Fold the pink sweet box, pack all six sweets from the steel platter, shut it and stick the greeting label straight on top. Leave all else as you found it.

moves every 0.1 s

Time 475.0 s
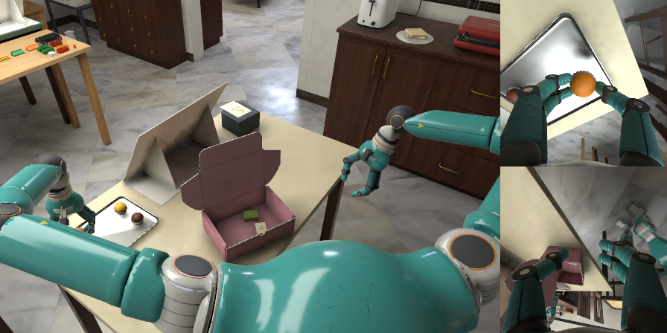C540 R575681451462593498547517414044t500469645i512530647m488530647e647611401 L381698423500600500405500470031t500524645i512476646m488477646e397619353

L537472502500501500500
L548487503501502500500
L554496502501502501500
L555499501501502501500
L555500502501502500500
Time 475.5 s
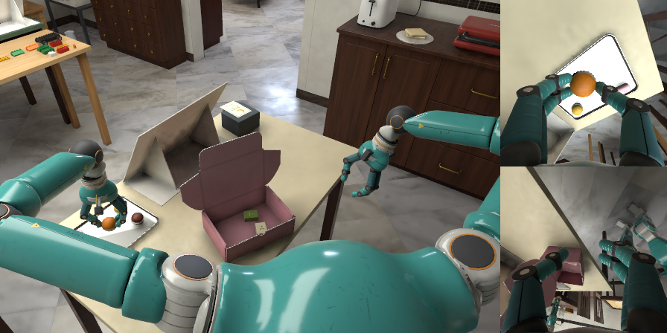C540 R575681451462593498547517414044t500469645i512530647m488530647e647612401 L406690424497600502404498473031t500524645i512476646m488477646e397615351

L554500502501502500500e503499512
L555500502501502500500
L554500502502503500500
L554501502
L554500502501502501500
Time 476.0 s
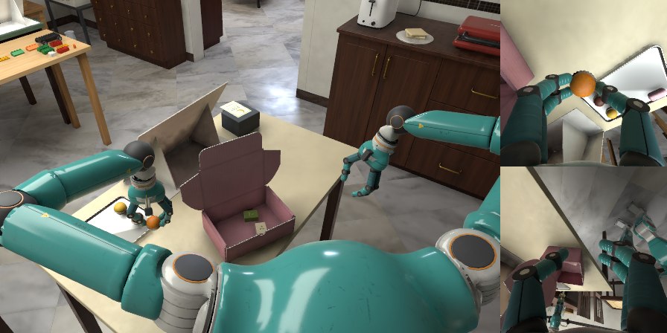C540 R575681451462593498547517414044t500469645i512530647m488530647e647611401 L433690425497600505403498477031t500524645i512476646m488477646e399617361

L554500502501502501500
L554500504501502500500e516504536
L552500511501503500500e521503540
L550500520502503500500
L548501526501502501500
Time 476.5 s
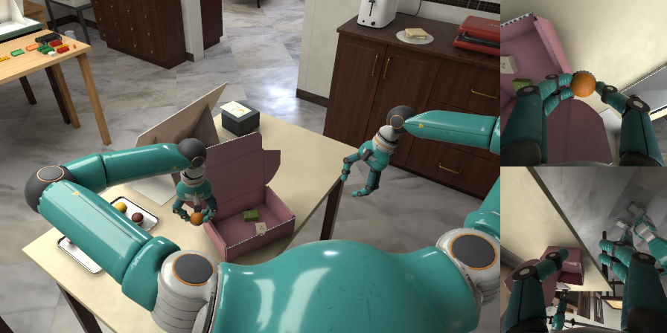C540 R575681451462593498547517414044t500469645i512530647m488530647e647611401 L465690430495600508402497482031t500524645i512476646m488477646e409620381

L545502528501502501500
L543506529502502500500
L538515526502502500500
L524531518e525517522
L510545510501501500500e514521512
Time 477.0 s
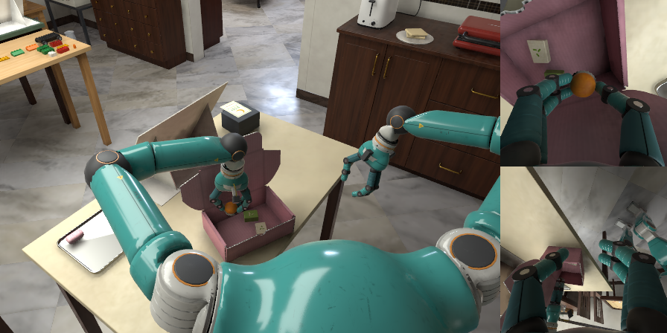C540 R575681451462593498547517414044t500469645i512530647m488530647e647611401 L485695444494599510401496485031t500524645i512476646m488477646e427627400

L500547505
L497538503
L498522502
Lt500494498i500505499m500504499
L500501500t500498500i500502500m500501500
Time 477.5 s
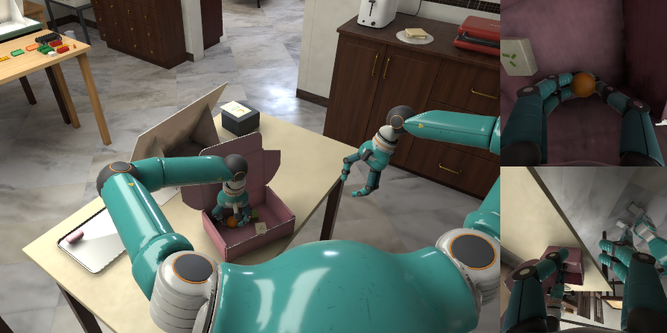C540 R575681451462593498547518414044t500469645i512530647m488530647e647611401 L486714446494599510401496485031t500524645i512476646m488477646e429636402

Lt500501500i500499500m500499500
Lt500502500i500497500m500498500
Lt500503500i500496500m500496500
Lt500504500i500495500m500495500
Lt500504500i500496500m500495500
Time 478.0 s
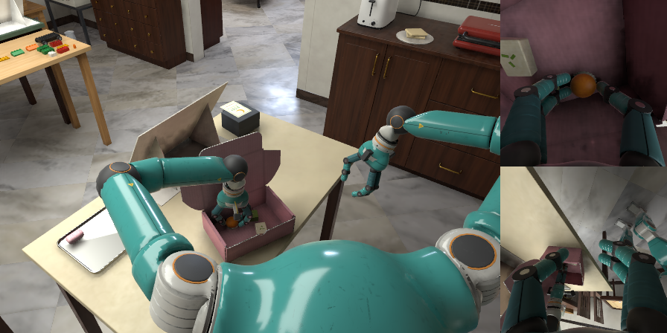C540 R575681451462593498547517414044t500469645i512530647m488530647e647611401 L486714446494599510401496485038t500528645i512472646m488474646e429636402

hold
hold
hold
hold
hold
L501477498
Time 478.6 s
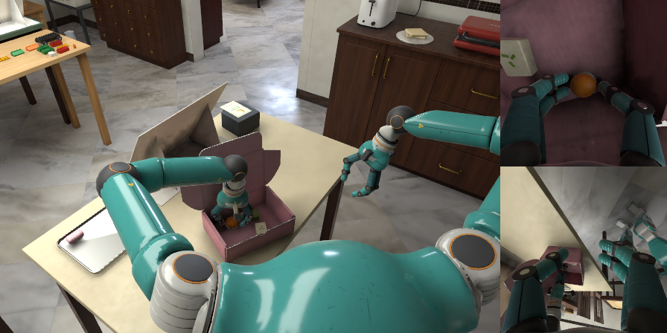C540 R575681451462593498547517414044t500469645i512530647m488530647e647611401 L486714446494599511401496485044t500531645i512470646m488470646e429636402

L502454495
L497447492500501501500
L488453488499504501500
L473470481498507500500e475478477
L461488473498509500500t500502500i500498500m500498500
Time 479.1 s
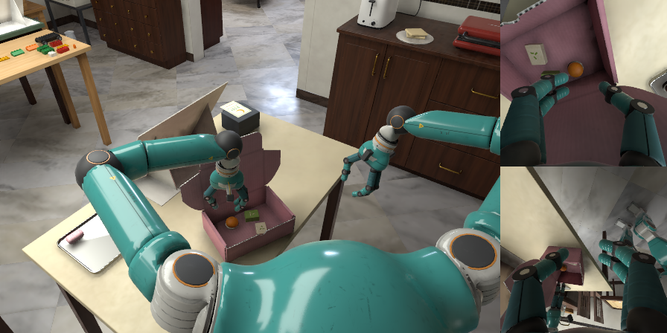C540 R575681451462593498547517414044t500469645i512530647m488530647e647612401 L480691440494599510401495491044t500531645i512470646m488470646e421623395

L455497470498510499500
L454499471498511499500i500499500
L452500478498511500500
L449500486498511501500
L447500494498510500500
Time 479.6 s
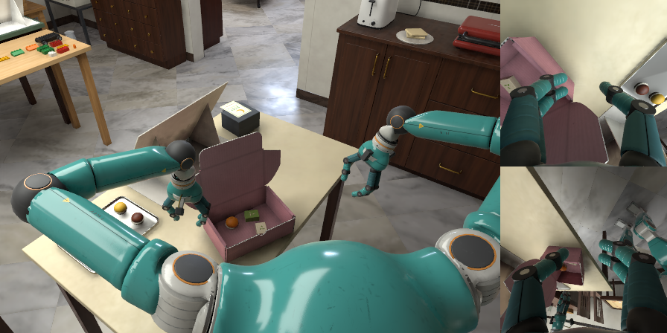C540 R575681451462593498547518414044t500469645i512530647m488530647e648612401 L454690427497600508401496511047t500533645i512468646m488468646e403619371

L445500501498510500500
L445500504498511500500e492492475
L445500504498511500500
L445500504498510500500
L446501504498511501500
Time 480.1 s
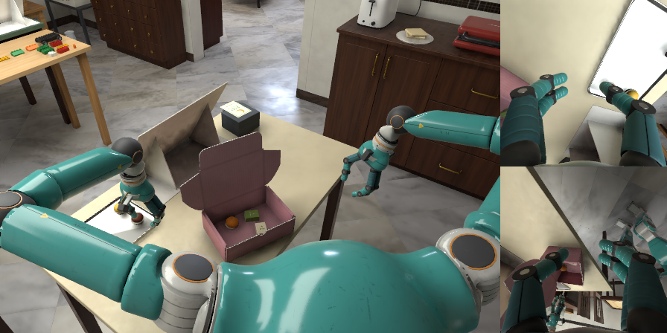C540 R575681451462593498547517414044t500469645i512530647m488530647e647611401 L424690428499600505405498531047t500533645i512468646m488468646e398616357

L445499505499511501500
L445500504499511500500
L445500504498511500500
L445500504498511501500
L446500504499510501500
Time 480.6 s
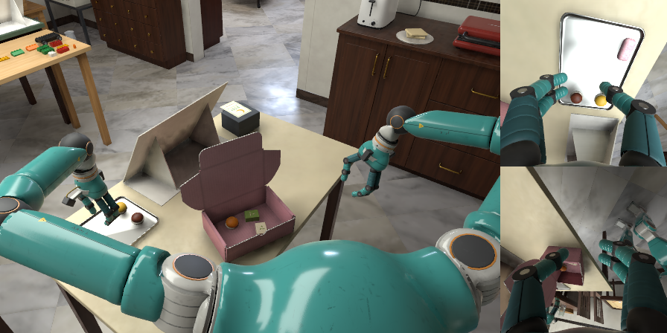C540 R575681451462593498547517414044t500469645i512530647m488530647e647611401 L397690430500600502412499548047t500533645i512468646m488468646e398618356

L447503504499510501500
L449512504499510501500
L455520503499509500500e506514522
L473515502499506501500e505509516
hold
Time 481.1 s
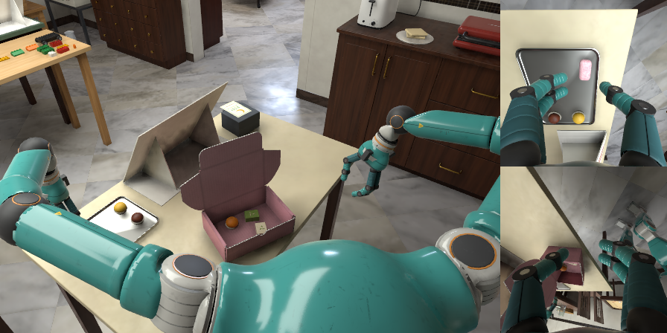C540 R575681451462593498547517414044t500469645i512530647m488530647e647611401 L370696432500600500422501563047t500533645i512468646m488468646e400624365

L500500500
hold
hold
hold
L499500501
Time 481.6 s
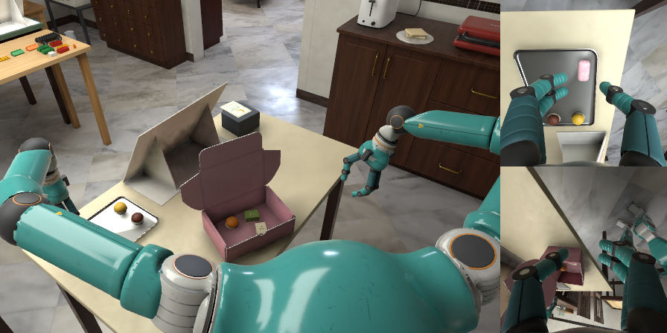C540 R575681451462593498547517414044t500469645i512530647m488530647e647611401 L369696432499600500422500563047t500533645i512468646m488468646e400624365

hold
hold
hold
L501522502500500499500t500499500i500501500m500501500
L502542504t500495499i500503499m500503499
L502544504t500499500i500500501m500501500
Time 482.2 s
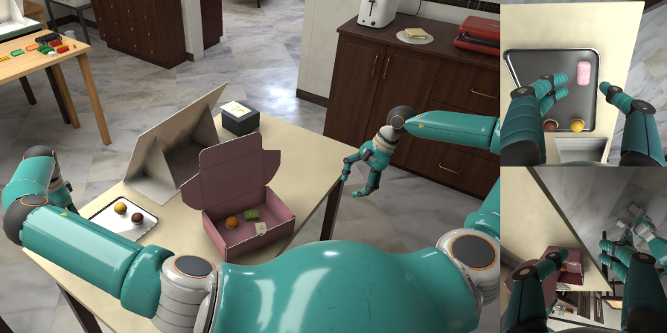C540 R575681451462593498547517414044t500469645i512530647m488530647e647611401 L370705433500600500422501563045t500532645i512469646m488469646e401629368

L501532502501500500500t500496500i500503500m500503500
L500517500t500498501
L500505499t500498500i500502500m500501500
Lt500495499i500505499m500504499
L500501500t500494498i500505499m500505499
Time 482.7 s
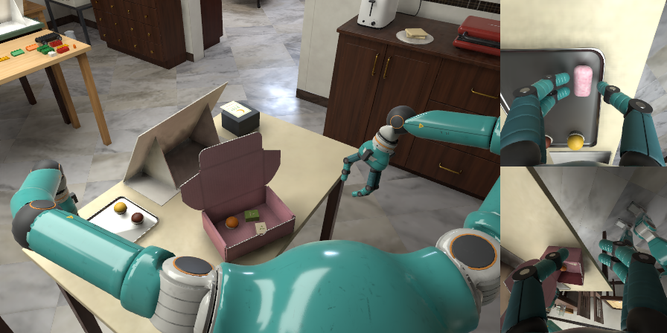C540 R575681451462593498547518414044t500469645i512530647m488530647e647611401 L370714434500600501422500563039t500528645i512472646m488472646e401633370

Lt500492498i500506499m500506499
Lt500493498i500505499m500506499
Lt500494499i500505499
Lt500504502i500501501m500500501
Lt500503502i500499501m500498501
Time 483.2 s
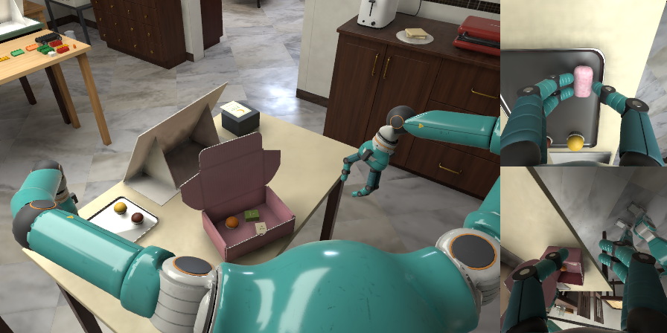C540 R575681451462593498547517414044t500469645i512530647m488530647e647611401 L370714434500600500422500563026t500521644i512478645m488477645e401633370

Lt500498500i500501500m500501500
Lt500492498i500505499m500505499
Lm500506499
Lt500502501i500499501m500499501
Lt500499500i500501500m500501500
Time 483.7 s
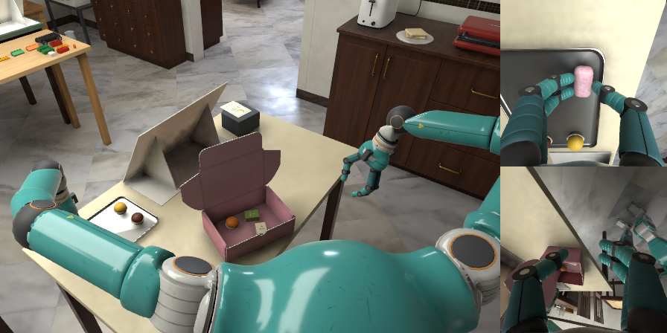C540 R575681451462593498547517414044t500469645i512530647m488530647e647611401 L370714434500600500422500563024t500520644i512478646m488478646e401633370

Lt500495499i500504499m500503499
Lt500492498i500506499m500505499
Lt500493498
Lt500493498i500506499m500506499
Li500507498m500507498
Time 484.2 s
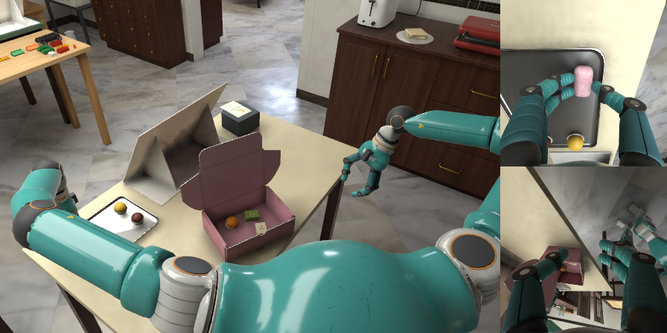C540 R575681451462593498547517414044t500469645i512530647m488530647e647611401 L370714434500600500422500563024t500520645i512479646m488478646e401633370

hold
L500496500t500492497
L500477500
L502457500500499500500
L512451500500497500500
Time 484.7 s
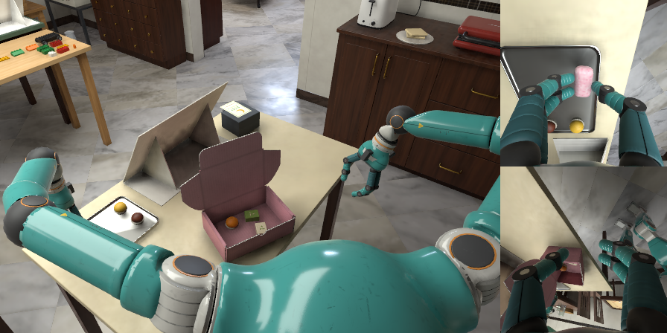C540 R575681451462593498547517414044t500469645i512530647m488530647e647611401 L371701434500600501422500562024t500520645i512479646m488479646e400628367

L524457500500496500500
L537471500499493500500
L547485500499491499500
L552494500500490499500
L553498499500490500500
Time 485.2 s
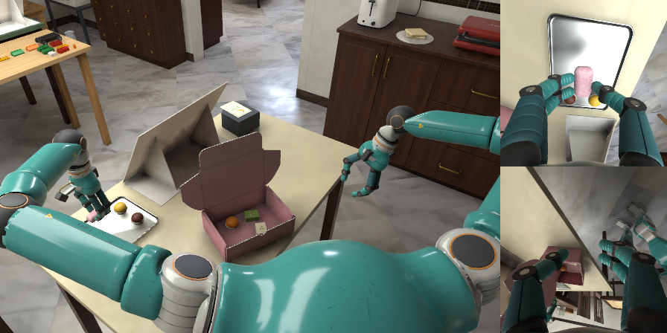C540 R575681451462593498547517414044t500469645i512530647m488530647e647611401 L391690434500600500414500551023t500520645i512479646m488479646e399619360

L554500500500490500500
L554500500500490499500e503495505
L553500500500490499500
L553500500500489499500
L553500500499489499500
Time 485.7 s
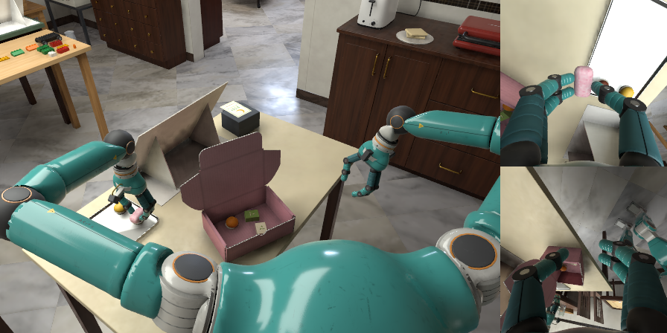C540 R575681451462593498547517414044t500469645i512530647m488530647e647611401 L424690433500600501405500532023t500520645i512479646m488479646e400618363

L553499500499490499500
L554500500500490499500
L553500500500490500500e510500522
L553499500500490500500e513500525
L553499500500489499500e516503528
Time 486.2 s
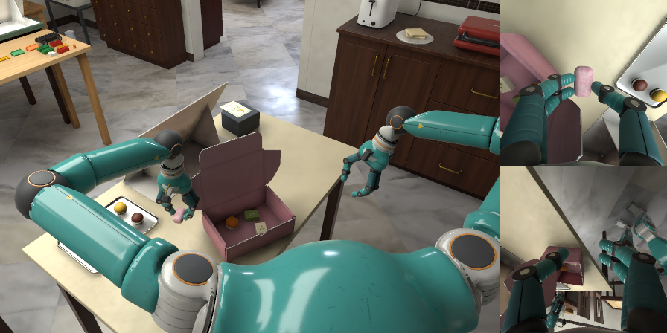C540 R575681451462593498547517414044t500469645i512530647m488530647e647611401 L453690433500600501401500513023t500520645i512479646m488479646e405619375

L553499500500489499500e518504529
L553501499499490500500e522502531
L553500500500490500500
L553501500500490499500
L551509499500490499500
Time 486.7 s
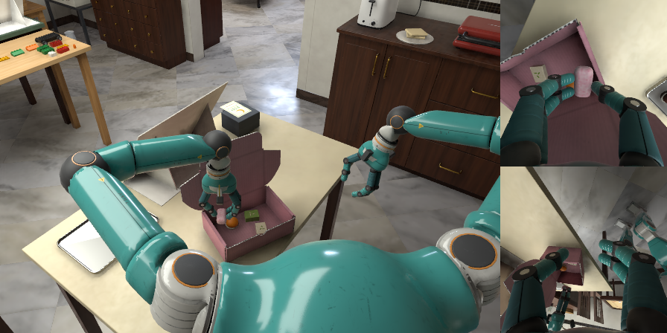C540 R575681451462593498547517414044t500469645i512530647m488530647e647611401 L482691433500600500400500494023t500520645i512479646m488479646e418621392

L546517500500491500500
L533532500500494500500
L520543499500496499500
L508544499e509522508
L502537500
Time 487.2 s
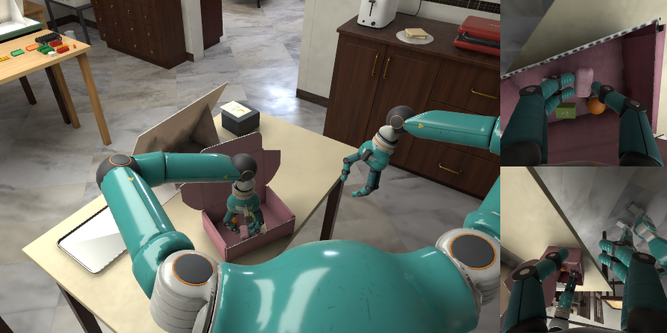C540 R575681451462593498547517414044t500469645i512530647m488530647e647611401 L495710433500600500401500485023t500520645i512479646m488479646e430631402

L500521500
L500506500t500494498i500504499m500505499
Lt500498500i500501500m500502500
Lt500501500i500499500m500499500
Lt500502500i500498500m500498500
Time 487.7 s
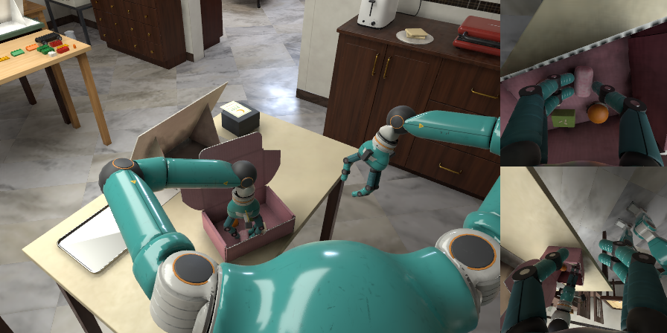C540 R575681451462593498547517414044t500469645i512530647m488530647e648612401 L495714433501600500401501485026t500521645i512478647m488478646e430634403

Lt500503500i500497500m500497500
Lt500504500i500496500m500496500
Lt500504500i500497500m500497500
Lt500504500m500499500
Lm500499500
hold
Lt500501500
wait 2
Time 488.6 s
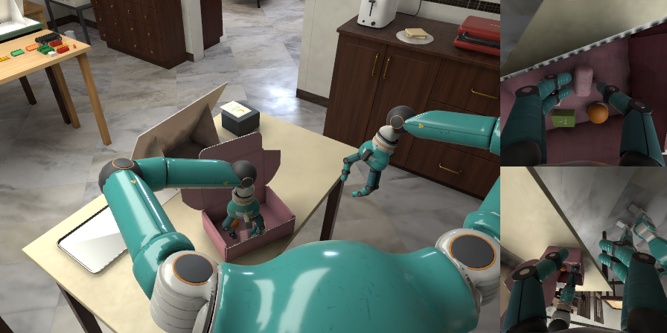C540 R575681451462593498547517414044t500469645i512530647m488530647e648612401 L495713433501600500401501485037t500527645i512474647m488473646e430634403

L500477500
L498454500
L491448499500503500500
L481455496500508501500
L468472494500513501500
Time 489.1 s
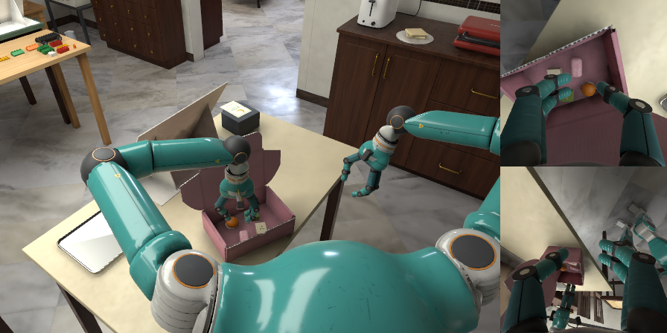C540 R575681451462593498547517414044t500469645i512530647m488530647e648612401 L489691432500600501400500494037t500527645i512474647m488473646e425623398

L458489492499517500500t500504500i500495500m500496500e471489472
L453498491499518500500t500512500i500487500m500488500e471492469
L453499491500518500500i500488500
L454501492500519500500
L454500497500519500500
